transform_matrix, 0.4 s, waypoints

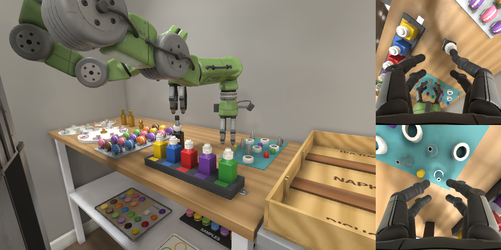R 565 -36 929, 0 0 -100, -70 -72 0, 31, tips 18 -24 146, 18 23 147, -18 23 147, -18 -23 147. L 435 102 1044, 0 0 -100, 58 81 0, 52, tips 19 34 146, 18 -34 146, -18 -34 146, -18 34 146. Base. Camera 83 -563 1170, 49 84 -25, 86 -51 -4
right matrix: 0.719 -0.695 0.000 0.565 -0.695 -0.719 0.001 -0.036 -0.001 0.000 -1.000 0.929; gripper: 0.031; thumb: 0.018 -0.024 0.146; index: 0.018 0.023 0.147; middle: -0.018 0.023 0.147; ring: -0.018 -0.023 0.147
left matrix: -0.813 0.582 -0.004 0.435 0.582 0.813 0.002 0.102 0.005 -0.001 -1.000 1.044; gripper: 0.052; thumb: 0.019 0.034 0.146; index: 0.018 -0.034 0.146; middle: -0.018 -0.034 0.146; ring: -0.018 0.034 0.146
base: 0.000 0.000 0.000

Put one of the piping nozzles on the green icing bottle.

right matrix: 0.719 -0.695 0.000 0.565 -0.695 -0.719 0.001 -0.037 -0.001 0.000 -1.000 0.927; thumb: 0.018 -0.023 0.146; index: 0.018 0.022 0.147; middle: -0.018 0.022 0.147; ring: -0.018 -0.022 0.147
left matrix: -0.813 0.582 -0.004 0.435 0.582 0.813 0.003 0.100 0.005 0.000 -1.000 1.044; gripper: 0.053; thumb: 0.019 0.035 0.146; index: 0.018 -0.034 0.147; middle: -0.018 -0.035 0.147; ring: -0.018 0.035 0.146
